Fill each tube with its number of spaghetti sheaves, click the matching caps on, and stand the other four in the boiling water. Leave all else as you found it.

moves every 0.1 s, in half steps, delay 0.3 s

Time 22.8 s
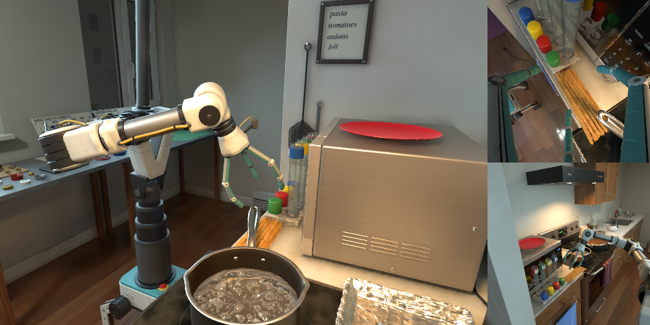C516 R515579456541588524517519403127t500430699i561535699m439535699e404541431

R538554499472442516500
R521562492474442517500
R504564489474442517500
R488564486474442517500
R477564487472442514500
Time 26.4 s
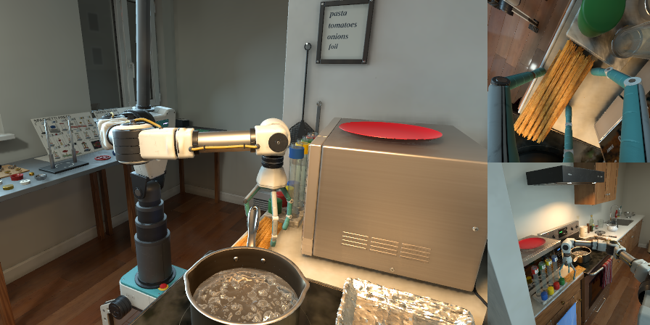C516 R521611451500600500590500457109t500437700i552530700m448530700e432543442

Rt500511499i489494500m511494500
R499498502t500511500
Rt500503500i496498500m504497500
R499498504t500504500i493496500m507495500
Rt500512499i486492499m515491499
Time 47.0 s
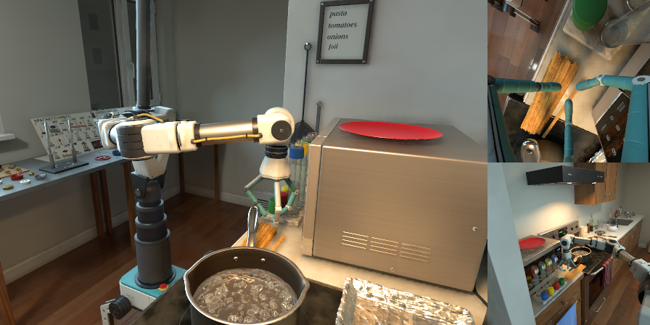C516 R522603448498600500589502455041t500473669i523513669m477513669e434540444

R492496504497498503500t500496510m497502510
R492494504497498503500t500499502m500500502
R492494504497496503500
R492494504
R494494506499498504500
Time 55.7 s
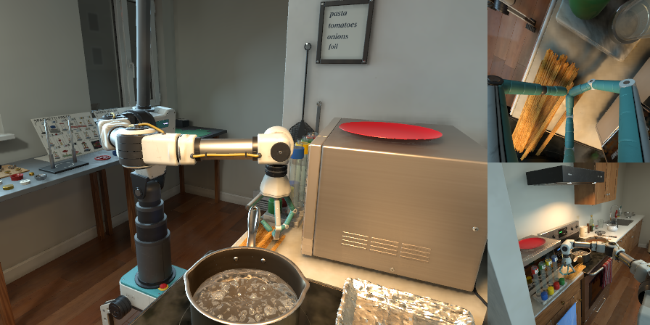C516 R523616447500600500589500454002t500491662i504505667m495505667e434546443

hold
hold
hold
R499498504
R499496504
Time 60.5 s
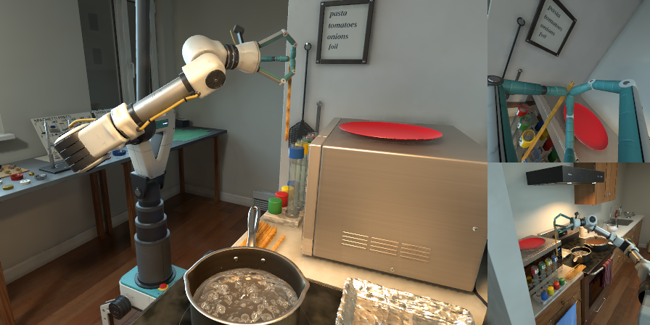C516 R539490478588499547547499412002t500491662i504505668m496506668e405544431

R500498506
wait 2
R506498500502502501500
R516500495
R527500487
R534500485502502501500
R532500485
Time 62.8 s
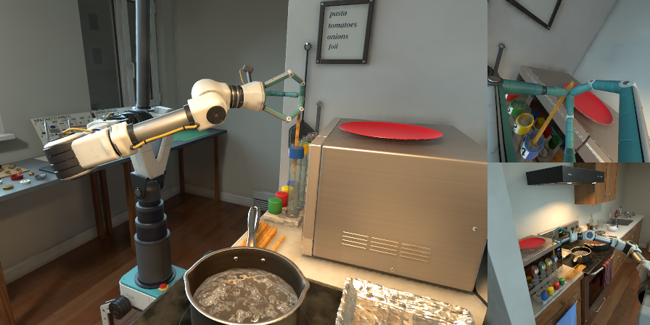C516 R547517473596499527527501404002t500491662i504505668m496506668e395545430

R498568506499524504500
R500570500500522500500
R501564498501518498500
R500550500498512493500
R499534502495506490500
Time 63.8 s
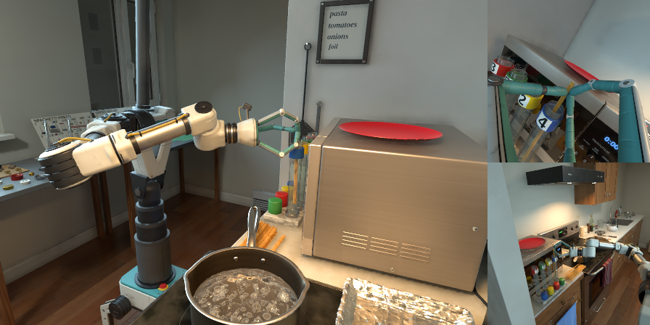C516 R547540472600495506506498400002t500491662i504505668m496506668e394555429

R497498503499500497500t500507501i488490492m512490493
R493496502t500495517i501497510m499498510
R482494503t500477531i517507522m483507522
R470490501500500500500t500473528i533517527m467517527
R449486501499498504500t500481514i529516518
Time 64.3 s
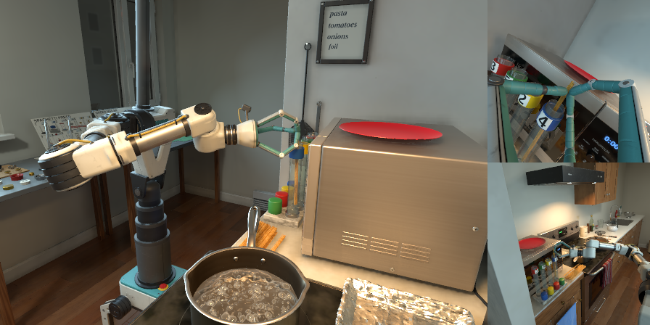C516 R546540472600494506506498400003t500489670i504505673m495505673e394556429

R435486499495496509500t500488506
R427492498488492517500
R428498496484488524500
R433504494480484529500
R436508490480482531500
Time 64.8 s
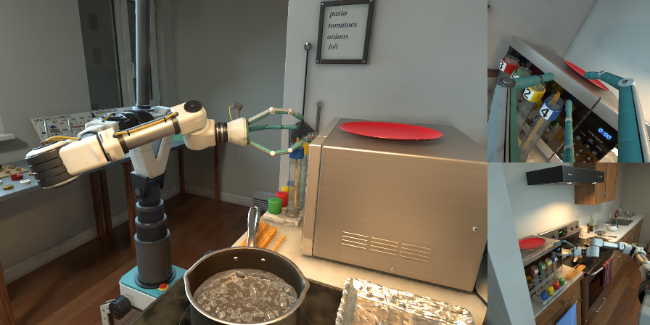C516 R537539471600498508508495400074t500457699i538522700m463522700e384551429

R440514492479480535500
R439524494475476538500
R437534499471472545500
R437544501468470549500
R439552502467470551500
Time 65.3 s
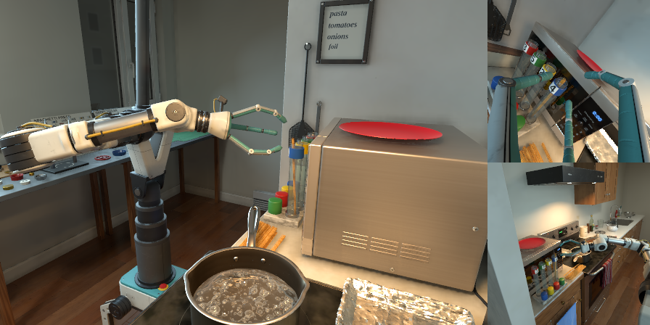C516 R523543469596523517521484403074t500456700i538522700m463522700e372545430

R446562500467470551500
R454568498467470553500
R466572496467470553500
R478576495467472553500
R494580492467472553500
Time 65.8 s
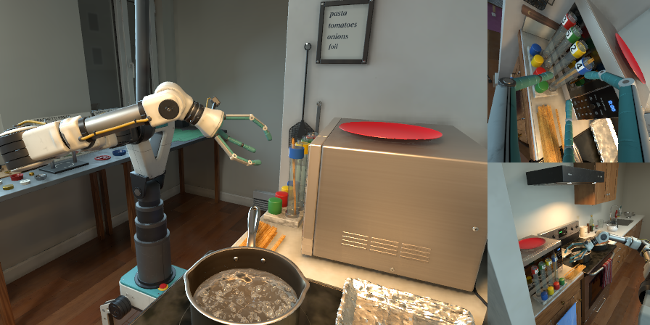C516 R510557468577558526547475415074t500456700i538522700m463522700e373544430

R506582487467472553500
R520582483466472554500
R529580480465472552500
R539578476465474552500
R544574472466474550500
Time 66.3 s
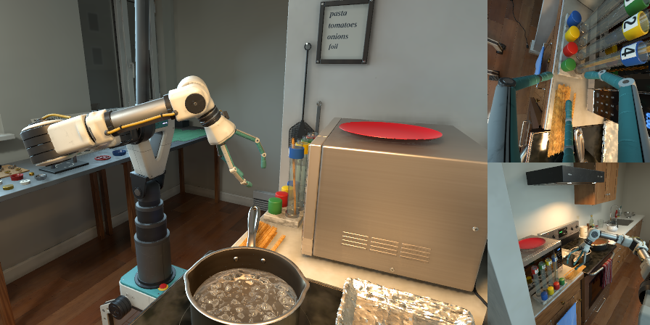C516 R507576465545586522571480433074t500456700i538522700m463522700e392539430

R544570472468474549500
R539564475469476545500
R531556482474480538500e602462551
R523544488478484529500
R515534492483488522500
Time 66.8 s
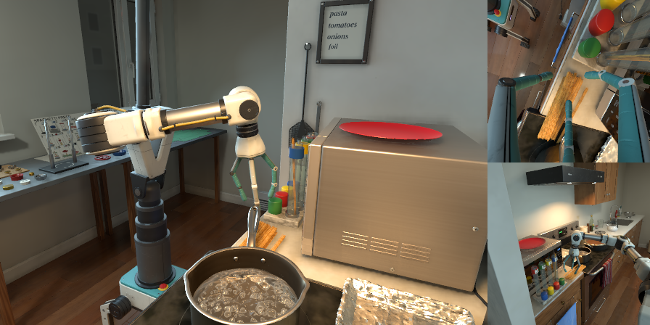C516 R513593458509599506587495451074t500456700i538522700m463522700e420535437

R508524496487492515500
R505518497491494510500
hold
hold
hold
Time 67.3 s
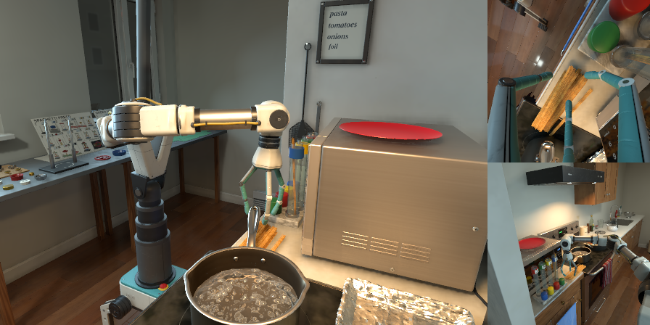C516 R516600455493600494591504460074t500456700i538522700m463522700e433530445

R492504506499500502500
R486512506
R479518506
R477520505
R482520505
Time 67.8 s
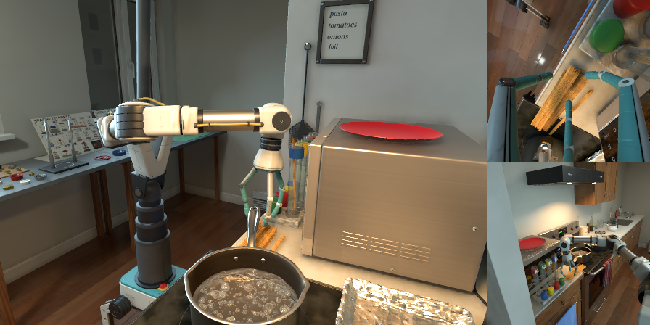C516 R515602455491599493592505460074t500456700i538522700m463522700e433531445

R489520503
R494514498
R494506492
R494500486
R495498482
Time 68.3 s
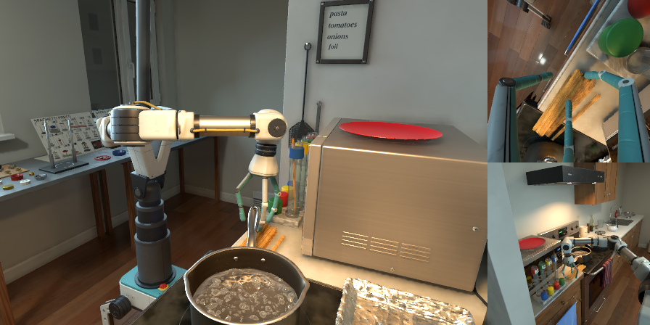C516 R512606456491599493592505460074t500456700i538522700m463522700e431533443

R500498479
R505498478
R507498477499500502500i499500500
R509498478
R511498478
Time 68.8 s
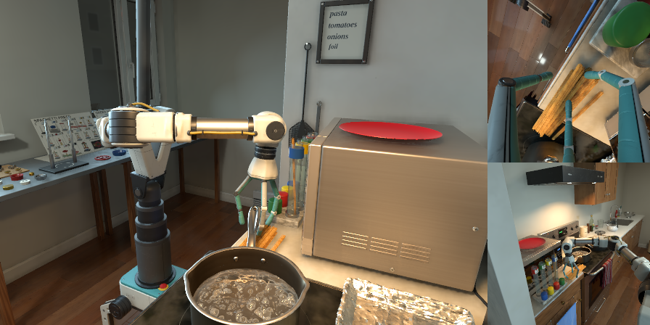C516 R512606451491599493592505460074t500456700i538521700m463522700e430533442

R510494482500500500500
R507490492
R504486501
R501482509
R499480510
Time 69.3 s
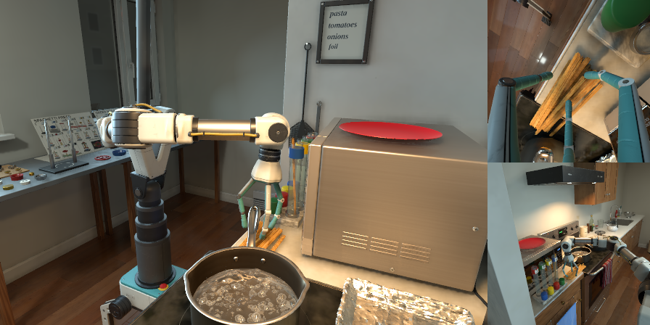C516 R514606447490599493591506460074t500456700i537521700m463522700e431534443

R498484508
R498490506
hold
R499496504
hold
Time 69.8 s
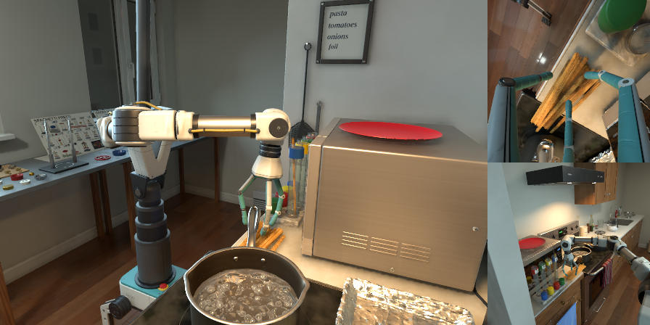C516 R514604448491599493592506460074t500456700i537521700m463522700e432532444

hold
hold
hold
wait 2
R502500501501502498500t500506488i495497487m505497487
R504504499501502496500t500511473i490494472m510494472
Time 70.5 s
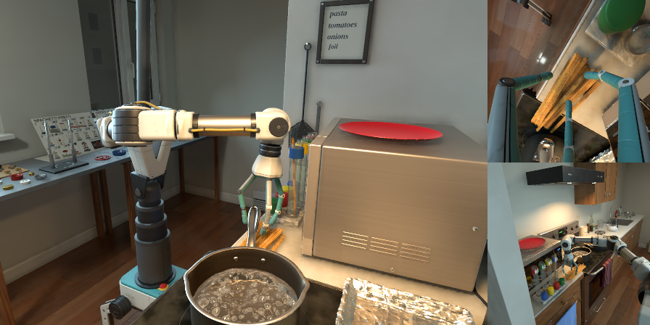C516 R514603448491599493592506460074t500456700i537521700m463522700e432532444

R506508500502504494500t500512472i491495472m510494472
R508510500504504495500t500511482i492496483m508495483
R510512501504504495500t500511494i492495495m508495495
R510514501504504495500t500506499i495497499m505497499
R510516501502506494500t500505500i495497500m505497500
R510516503502506494500t500502499i497498499m503498499
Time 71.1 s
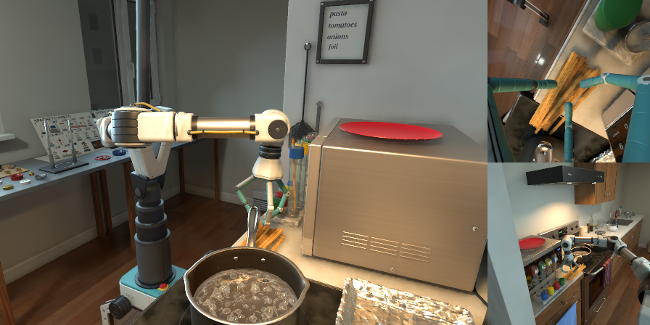C516 R515605448493600495591504458040t500474668i523513668m477513668e431534443

R510516503t500507497i492495496m508496496
R510516503504504495500t500502499i497499499m503499499
R510516501504504495500t500499501i501501501m498501501
R510516501504506495500t500497502
R510516501504506495500
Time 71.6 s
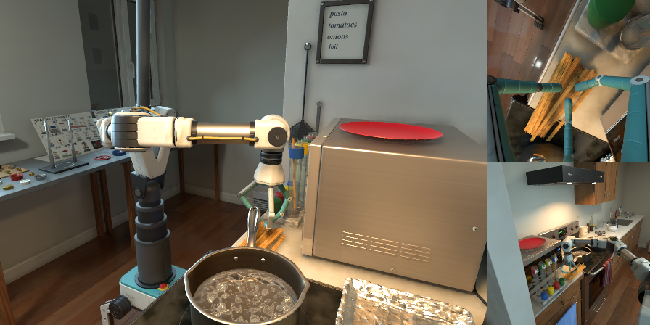C516 R518609448496600497590502455018t500484665i513507665m487508665e431536443

R510516501
R506514502501502496500
R501514503
R499514502
R499514504
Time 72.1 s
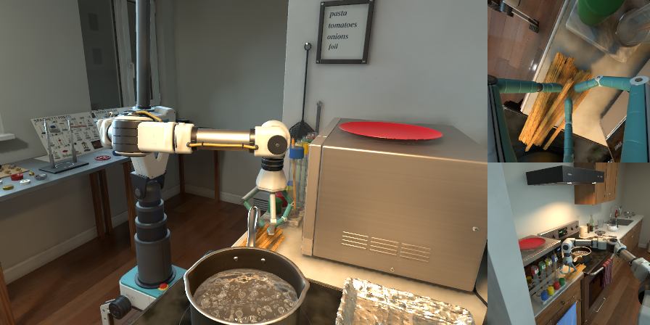C516 R520613447499600500588501452025t500481667i516509667m484509667e432539442

hold
hold
hold
hold
Rt500505500i496498500m504498500
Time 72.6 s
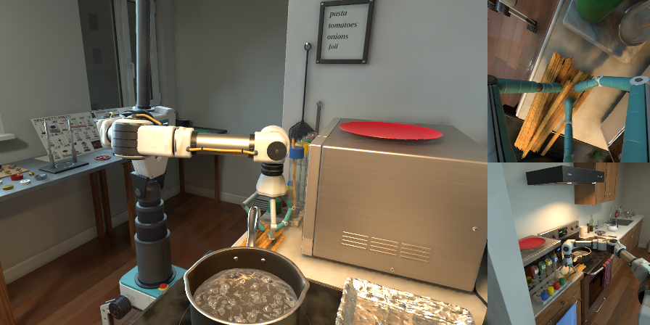C516 R521616447500600500588500452025t500481667i516509667m484509667e431540442

R499498502
Rt500505500i496498500m504498500
Rt500505500i496498500m504498500
Rt500500501i496497500m504498500
Rt500499500i496497500m499500500
Ri496497500
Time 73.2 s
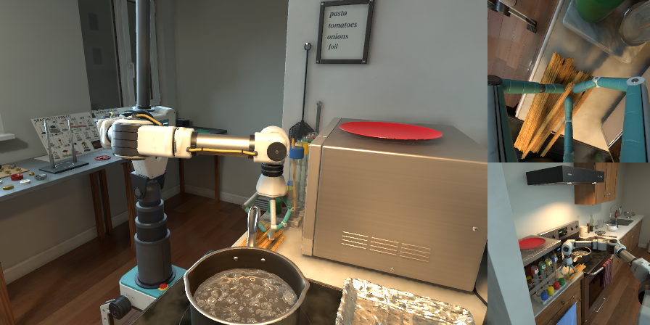C516 R521616447500600500588500452015t500486668i512507667m488507667e431540442

Ri496497500
Ri500499499
Rt500504498i499498498m503498499
Rt500506497i497497497m505497498
Rt500505497
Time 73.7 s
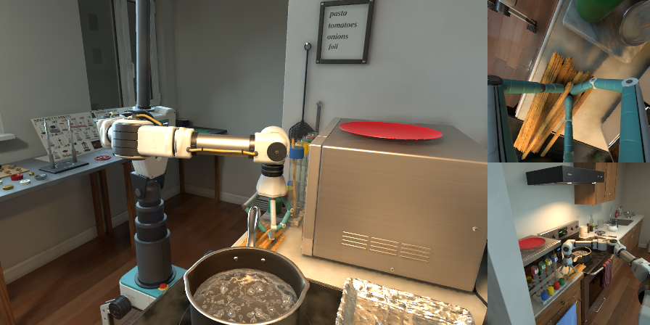C516 R521616447500600500588500452012t500485668i506505668m488507667e431540442

Rt500504498i496496498
hold
Ri497495498
Ri498495498
hold
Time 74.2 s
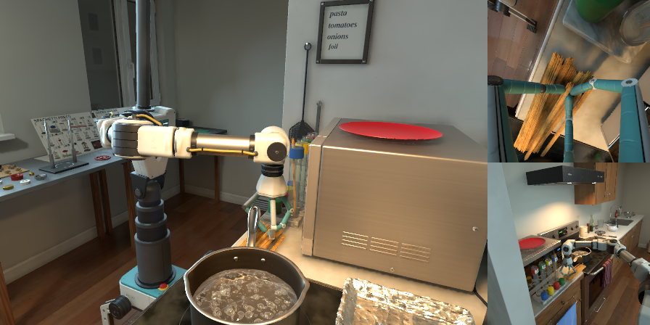C516 R521616447500600500588500452008t500487667i505505667m491506666e431540442

hold
Rt500507496i494493495m504496497
Rt500512493i489490491m510493493
Rt500513492i488489490m511492493
Ri488490491m511492493
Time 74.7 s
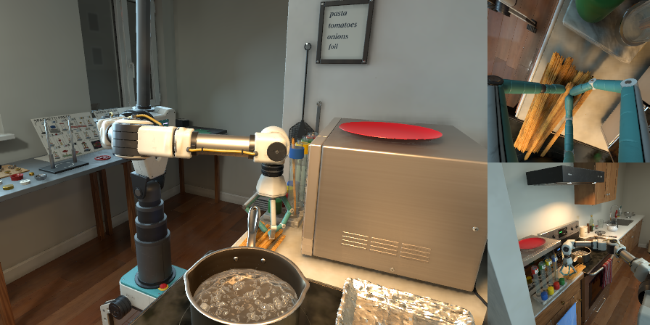C516 R521616447500600500588500452008t500487667i505505667m492506666e431540442

Rt500509496i491491492m509493493
Rt500506499i492492493m508493494
Rt500505499i494492493m506494494
Rt500502502i497494496m503496497
Rt500499503i500496498m499498499
